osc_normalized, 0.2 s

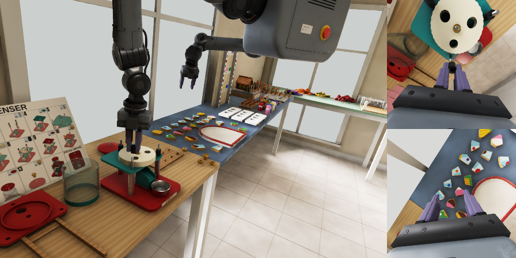R 626 27 280, 36 -10 -93, -25 -97 0, 57. L 73 512 201, 0 0 -100, -49 -87 0, 17. Base. Camera -614 739 550, 79 -51 -35, -50 -86 12

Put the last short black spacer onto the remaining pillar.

[0.000, 0.000, 0.000, 0.000, 0.000, 0.000, -0.21, -0.002, 0.001, -0.021, 0.000, 0.000, 0.000, 0.83, 0.000, 0.000, 0.000]
